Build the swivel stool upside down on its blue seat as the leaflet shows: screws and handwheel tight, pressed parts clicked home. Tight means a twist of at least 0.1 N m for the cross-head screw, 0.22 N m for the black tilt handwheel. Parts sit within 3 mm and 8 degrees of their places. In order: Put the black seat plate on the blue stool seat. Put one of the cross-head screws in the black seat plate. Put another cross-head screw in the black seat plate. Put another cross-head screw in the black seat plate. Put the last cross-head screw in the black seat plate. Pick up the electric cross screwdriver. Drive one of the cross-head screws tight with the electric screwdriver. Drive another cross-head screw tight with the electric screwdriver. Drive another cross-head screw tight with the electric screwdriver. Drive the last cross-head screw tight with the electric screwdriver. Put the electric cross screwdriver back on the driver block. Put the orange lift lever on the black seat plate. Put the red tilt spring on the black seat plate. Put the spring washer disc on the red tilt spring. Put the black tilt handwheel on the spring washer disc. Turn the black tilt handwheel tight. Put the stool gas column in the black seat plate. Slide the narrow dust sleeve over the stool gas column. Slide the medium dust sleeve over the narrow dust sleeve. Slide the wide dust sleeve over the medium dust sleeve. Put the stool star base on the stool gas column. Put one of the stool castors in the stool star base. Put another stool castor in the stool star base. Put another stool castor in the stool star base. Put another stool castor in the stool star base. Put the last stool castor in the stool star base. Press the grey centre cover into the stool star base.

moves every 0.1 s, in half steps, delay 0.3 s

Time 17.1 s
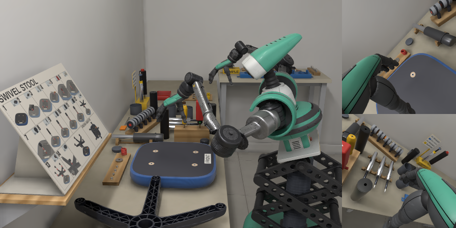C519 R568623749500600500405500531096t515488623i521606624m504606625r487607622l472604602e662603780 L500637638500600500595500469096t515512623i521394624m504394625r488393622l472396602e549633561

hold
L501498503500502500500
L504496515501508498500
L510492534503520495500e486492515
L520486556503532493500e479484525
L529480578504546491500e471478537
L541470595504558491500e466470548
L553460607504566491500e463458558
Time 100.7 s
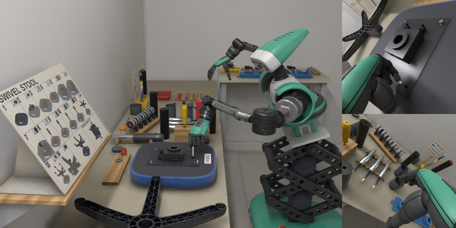C519 R569623772500600500400500509096t515488623i521606624m504606625r487607622l472604602e655602824 L526672637500600501558500581000t517466607i519445608m506457569r490459562l478461556e591623587

L504508500501500507500
L503508499502500505500
hold
hold
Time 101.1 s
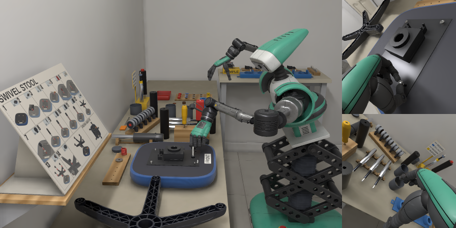C519 R569623772500600500400500509096t515488623i521606624m504606625r487607622l472604602e655602824 L527673637494600501558502582000t517466607i519445608m506457569r490459562l478461556e592624586

hold
L500502500
L498506499
L500508500
L500508500
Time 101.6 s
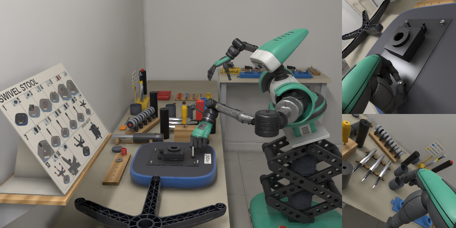C519 R569623772500600500400500509096t515488623i521606624m504606625r487607622l472604602e655602824 L527674637493600502558502582000t517466607i519445608m506457569r490459562l478461556e593625586

L500510500
L500510500
hold
hold
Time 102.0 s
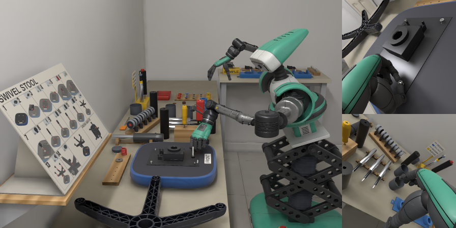C519 R569623772500600500400500509096t515488623i521606624m504606625r487607622l472604602e655602824 L526676637493600502558503582000t517466607i519445608m506457569r490459562l478461556e593625586

hold
L500500500
L500504500
L500506500
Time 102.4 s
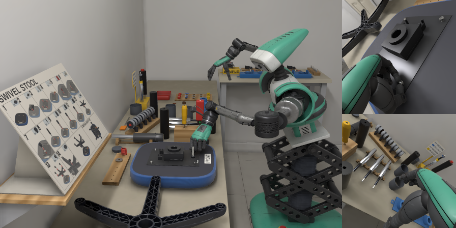C519 R569623772500600500400500509096t515488623i521606624m504606625r487607622l472604602e655602824 L527677637493600502558502582000t517466607i519445608m506457569r490459562l478461556e593626586

L500500500
hold
hold
hold
hold
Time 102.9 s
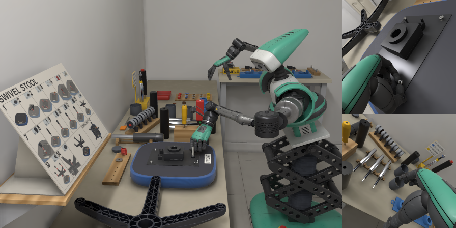C519 R570623772500600500400500509096t515488623i521606624m504606625r487607622l472604602e655602824 L527678637493600502558503582000t517466606i519445608m506457569r490459562l478461556e593626586

hold
L500498500
L500494500
L500488500
L500484500
L500486500t500498499
L500492500t500498499
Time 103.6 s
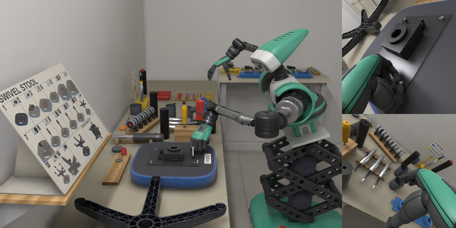C519 R569623772500600500400500509096t515488623i521606624m504606625r487607622l472604602e655602824 L527677637493600502558502582000t517466607i519445608m506457569r490459562l478461556e593626586

Li500501500
Lt500498501i500501501m500500505r500501504l501500504
Lt500496501i500502501
Lt500496501i500502500
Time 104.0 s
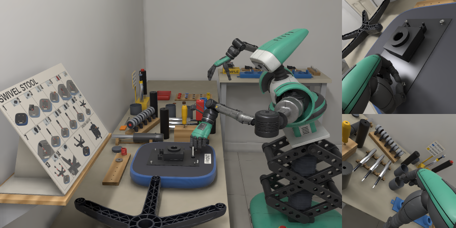C519 R569623772500600500400500509096t515488623i521606624m504606625r487607622l472604602e655602824 L527675637493600502558502582000t517465606i519447607m506457569r490459562l478461556e593625586

Lt500495500l500500501
Re506492496 Lt500498500
Re515482492 Lt501499499i501503499m500500499r500500499l500500499
Re519474487 Li501503498m500500498r500500498l500500498
